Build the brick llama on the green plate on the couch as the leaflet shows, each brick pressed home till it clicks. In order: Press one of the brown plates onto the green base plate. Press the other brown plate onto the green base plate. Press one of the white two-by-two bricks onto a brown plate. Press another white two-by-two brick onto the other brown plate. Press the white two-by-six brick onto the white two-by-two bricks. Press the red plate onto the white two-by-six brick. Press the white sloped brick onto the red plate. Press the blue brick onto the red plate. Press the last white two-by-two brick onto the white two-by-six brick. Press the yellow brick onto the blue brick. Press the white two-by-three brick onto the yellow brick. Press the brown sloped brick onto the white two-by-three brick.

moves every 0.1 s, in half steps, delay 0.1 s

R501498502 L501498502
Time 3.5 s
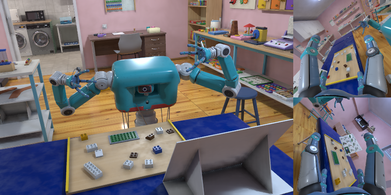C522 R414608583591507460461484409126t500427623i572500623m500572623r428500623e359665642 L555579582407506463463480591126t500573623i573500623m500427623r427500623e628640621

R499494503 L499494503
R499484503e509502480 L499484503e499486503
R499472503e516496467 L498470504e500472507
R499462503498500501500e517484469 L499460505497500499500e499462510
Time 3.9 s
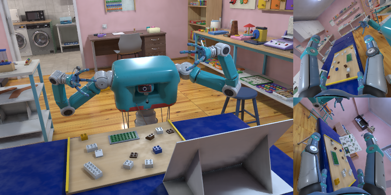C522 R414604583591507460461484409126t500427623i572500623m500572623r428500623e361665638 L554574583407506463463480591126t500573623i573500623m500427623r427500623e628637621

R499454503e511472472 L500452504e498456508
R499444503e506462471 L501446502e498448504
R498446501e505462476 L500448500e498450504
R498454501e507464484 L498452501e497454507
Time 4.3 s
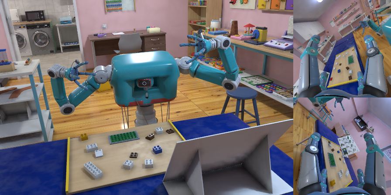C522 R414594583591507460461483409126t500427623i572500623m500572623r428500623e362657632 L555564583407506463463481591126t500573623i573500623m500427623r427500623e627626623

R501458502e510468489 L498458501e497460507
R501456502e508466490 L500458500e497460507
R500456500e507464491 L501456502e497458507
R498458501e508464493 L499456503e497458507
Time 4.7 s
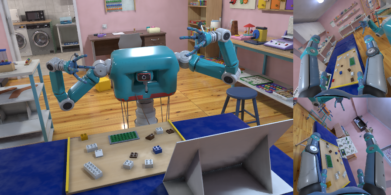C522 R414585583591507460461484409126t500427623i572500623m500572623r428500623e364649629 L555555583407506463463481591126t500573623i573500623m500427623r427500623e626616624

R498456501e509464492 L498458501e497458507
R500454500e508462490 L500456500e497456507
R500454500e507460491 L500454500e499456505
R501456502e507462491 L500454500e499456505
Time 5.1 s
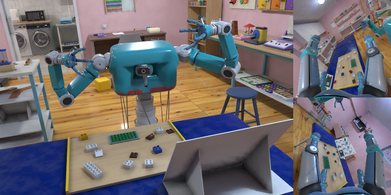C522 R414574583591507460461484409126t500427623i572500623m500572623r428500623e365640627 L554544583407506463463481591126t500573623i573500623m500427623r427500623e626607625

R500456500e508464493 L500458500e499458505
R500458500e509464495 L500460500e497460507
R500460500e510464494 L500458500e497460507
R500464500e513470495 L500464500503500501500e498464508
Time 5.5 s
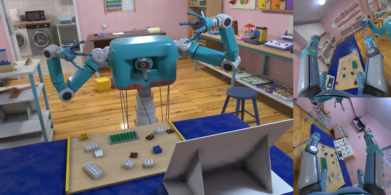C522 R414566583591507460461484409126t500427623i572500623m500572623r428500623e367631625 L555537582407506463463481591126t500573623i573500623m500427623r427500623e625597627

R500472500e515476498 L500474500e499474510
Re511488496 L500486500
hold
hold
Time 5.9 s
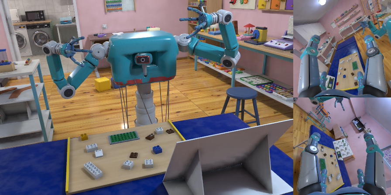C522 R414563583591507460461484409126t500427623i572500623m500572623r428500623e369629625 L555534582407506463463480591126t500573623i573500623m500427623r427500623e625594628

hold
R499494503
hold
B501500503
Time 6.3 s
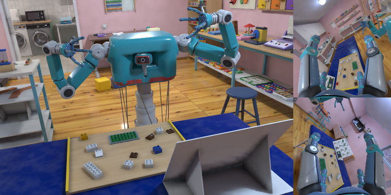C522 R414563583591507460461484409126t500427623i572500623m500572623r428500623e369628624 L555534582407506463463480591126t500573623i573500623m500427623r427500623e625594628

B503500513
B505500528
B507501543
R502498499 L503498501 B510502554
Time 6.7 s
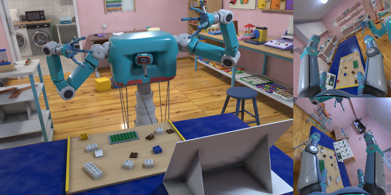C522 R420563576594507466468484407126t500427623i572500623m500572623r428500623e372628614 L560533585410506457456480588126t500573623i573500623m500427623r427500623e627594635

L503498501 B512503562
R503498498 L503498501 B513504567
B515506569
B515509564
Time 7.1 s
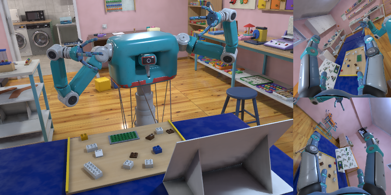C522 R442563556599507488489484402126t500427623i572500623m500572623r428500623e387628583 L577533596422506438438480576126t500573623i573500623m500427623r427500623e631594660

B514510557
B513512547
B511515539
B509516529
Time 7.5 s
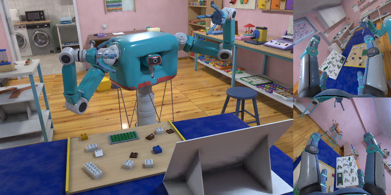C522 R464563543600507506507484402126t500427623i572500623m500572623r428500623e405628559 L589534607435506425425480563126t500573623i573500623m500427623r427500623e631594680

B508517521
R495496503 B506518511
L500498500 B508519497
B520519482
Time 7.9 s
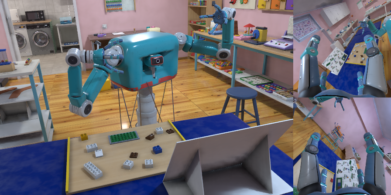C522 R470563540599507511512484402126t500427623i572500623m500572623r428500623e411628552 L592533610439506421422480559126t500573623i573500623m500427623r427500623e630594685

R500498500 L501498497 B535518457
L506502487 B544516433
L499500491 B545515424
R496496505 B538513430
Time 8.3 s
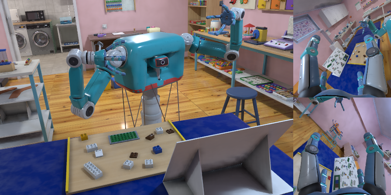C522 R471563530600507502503484401126t500427623i572500623m500572623r428500623e412628549 L599534588432506427428480566126t500573623i573500623m500427623r427500623e643594660

R496496505 B526512447
hold
hold
R499496505
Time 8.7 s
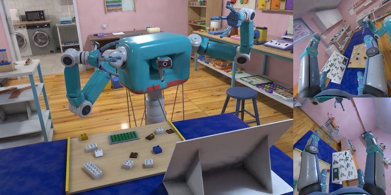C522 R465563531600507493494484402126t500427623i572500623m500572623r428500623e409628554 L597533577425506434434480573126t500573623i573500623m500427623r427500623e648594644

R503498498 L503498501
hold
hold
hold
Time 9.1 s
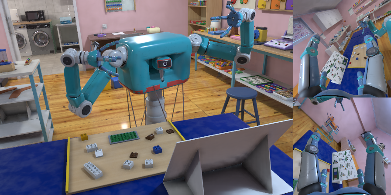C522 R465563530600507493494484402126t500427623i572500623m500572623r428500623e409628553 L598534577425506434434480573126t500573623i573500623m500427623r427500623e649594643

hold
hold
Ri501500499r499500499 B500500500
Ri507500497r493500497
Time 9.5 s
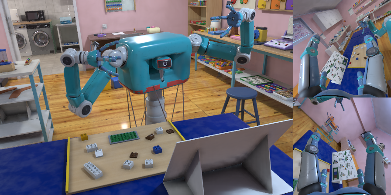C522 R465563530599507493494484401126t500427623i572500623m500572623r428500623e409628554 L598534576425506434434480573126t500573623i573500623m500427623r427500623e649594643

Ri512500494r488500494
R502498499i519500489r481500489
hold
Ri511500492r489500492
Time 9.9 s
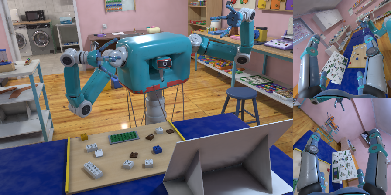C522 R465563530599507493494484402126t500427623i589500614m500572623r411500614e409628554 L598534576425506434434480573126t500573623i573500623m500427623r427500623e649594643

Ri507500494r493500494
Ri505500496r495500496 L501498502
hold
R504498502499498503500t500507500m500493500
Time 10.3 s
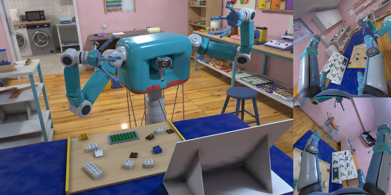C522 R465563530599507493494484402126t500427623i596500608m500572623r404500608e409628553 L598534576425506434434480573126t500573623i573500623m500427623r427500623e649594643

R514500501499498505500t500512500m500488500
R528506500497496511500t500512500m500489500
R543512502495494519500t500509499m500490499
R557518501495492526500t500506500m500490500
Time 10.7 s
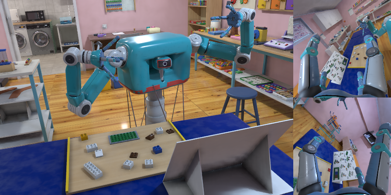C522 R471565530599516496499481402106t500441623i596500608m500560624r404500608e408625550 L598534576425506434434480573126t500573623i573500623m500427623r427500623e649594643

R566528501494492529500t500505500m500489500
R570538500492490533500t500505500m500488500
R568544501492490533500t500506500m500489499
R564548502493490535500t500507500m500489496
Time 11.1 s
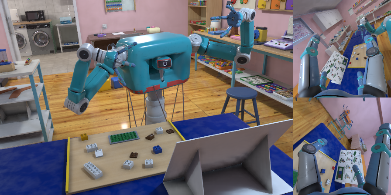C522 R488575530591542502513477404084t500448623i596500608m500545623r404500608e408617543 L598534576425506434434480573126t500573623i573500623m500427623r427500623e649594643

R560552504493490535500t500508500m500488492
R558556503493490535500t500508500m500488490
R554560501492490533500t500508498m500495495
R551562500492490533500t500508495m500496496 L498498501
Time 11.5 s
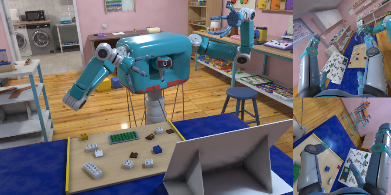C522 R499587530578562506525477406063t500457623i596500608m500533614r404500608e411608534 L598534577425506434434480572126t500573623i573500623m500427623r427500623e649594643

R548562502493490535500t500510492
R546566503493490535500t500510492m500498499
R543570502493490535500t500512496i498500501m500488494r502500502
R540570502492490533500t500500499i499500500m500500499r501500500 L498496501
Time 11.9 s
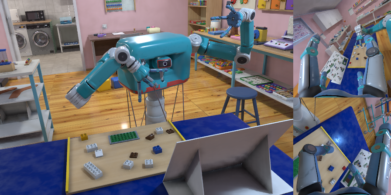C522 R509603530559581507538480410047t500469614i596500609m500529612r404500609e420602526 L598534576425506434434480572126t500573623i573500623m500427623r427500623e649594643

R538572501492490533500t500499498i500500499
R533574501493490535500r499500499
R532574502493490535500i501500500r497500497e569512482
R530574503492490533500t500500499i499500501r497500497e565508484
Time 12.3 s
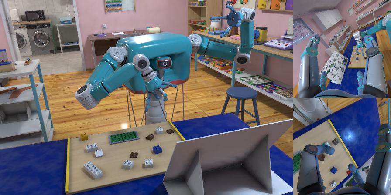C522 R517620530535593506550487414049t500468613i596500608m500531612r406500611e434603520 L598533576425506434434480572126t500573623i573500623m500427623r427500623e649594643

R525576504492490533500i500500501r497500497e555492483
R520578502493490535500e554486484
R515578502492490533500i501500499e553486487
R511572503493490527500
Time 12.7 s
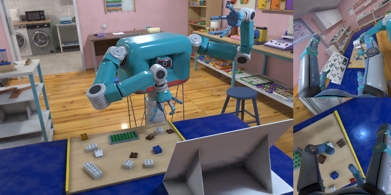C522 R521638530510600502558496419049t500468612i596500609m500531612r407500611e446601517 L598533576425506434434480572126t500573623i573500623m500427623r427500623e649594643

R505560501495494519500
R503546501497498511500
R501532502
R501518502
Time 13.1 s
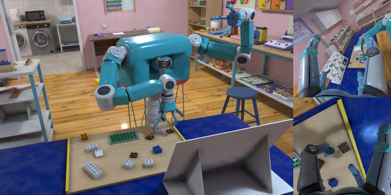C522 R522649530500600500561500421049t500468612i596500608m500531612r407500611e451604518 L598534576425506434434480572126t500573623i573500623m500427623r427500623e649594643

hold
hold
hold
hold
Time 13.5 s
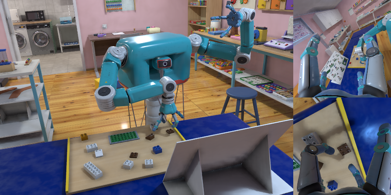C522 R522650530500600500561500421049t500468612i596500608m500531612r407500611e451604518 L598533576425506434434480573126t500573623i573500623m500427623r427500623e649594643

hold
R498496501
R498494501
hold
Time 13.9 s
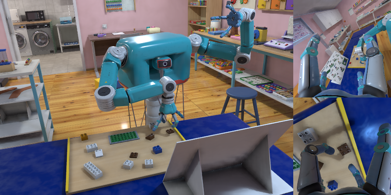C522 R522650530500600500561500421049t500468612i596500608m500531612r407500611e451604518 L598534576425506434434480573126t500573623i573500623m500427623r427500623e649594643

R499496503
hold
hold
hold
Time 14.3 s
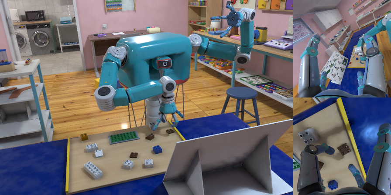C522 R522650530500600500561500421049t500468612i596500608m500531612r407500611e451604518 L598534576425506434434480573126t500573623i573500623m500427623r427500623e649594643

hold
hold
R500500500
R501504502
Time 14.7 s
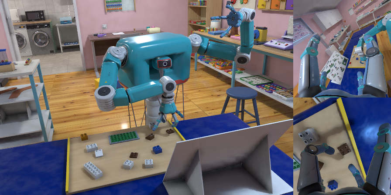C522 R522650530500600500561500421049t500468612i596500608m500531612r407500611e451604518 L598533576425506434434480573126t500573623i573500623m500427623r427500623e649594643

R504506502
R505508504
R505508504
R504506502
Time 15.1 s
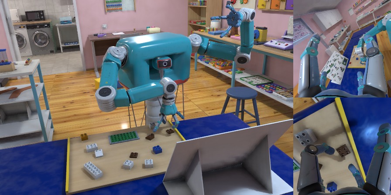C522 R523652531500600500561500421049t500468612i596500608m500531612r407500611e452605518 L598534576425506434434480573126t500573623i573500623m500427623r427500623e649594643

R504506502
R504508502500502500500
R504508502
R504508502
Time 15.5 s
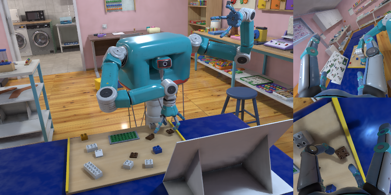C522 R524654531500600500560500420049t500468612i596500608m500531612r407500611e452607519 L598534576425506434434480573126t500573623i573500623m500427623r427500623e649594643

R501508502
R498508501
R498508501
R501508502
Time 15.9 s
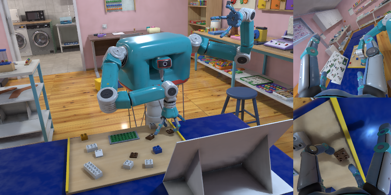C522 R524657531500600500560500420049t500468612i596500608m500531612r407500611e452608519 L598533576425506434434480573126t500573623i573500623m500427623r427500623e649594643

R501508502
R498508501
R498508501
R498508501
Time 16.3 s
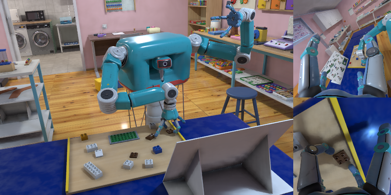C522 R524659531500600500560500420049t500468612i596500608m500531612r407500611e452608520 L598533576425506434434480573126t500573623i573500623m500427623r427500623e649594643

R499508503
R501508502
R500508500
R498498501
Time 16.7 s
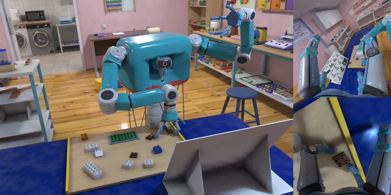C522 R524661531500600500560500420049t500468612i596500608m500531611r407500611e452609520 L598533577425506434434480573126t500573623i573500623m500427623r427500623e649594643

R498496501t500501500
hold
Rm500501501
hold
hold
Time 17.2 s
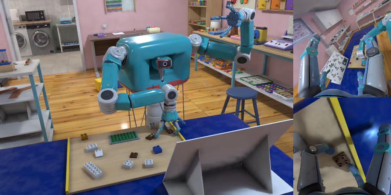C522 R524661531500600500560500420049t500469612i596500608m500531612r407500611e452609520 L598534576425506434434480573126t500573623i573500623m500427623r427500623e649594643

R500494500t500503500m500497500r497500497
R500492500t500511500m500488500
hold
R499496503t500509499m500487499
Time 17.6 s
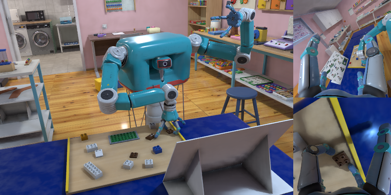C522 R524660531500600500560500420037t500475612i596500608m500526612r407500611e452609520 L598534576425506434434480573126t500573623i573500623m500427623r427500623e649594643

R499496503t500511499m500488499
Rt500502498i499500501m500496497r497500497
Rt500504496i497500503m500493494r499500499
Rt500504495i496500504m500491493r501500501
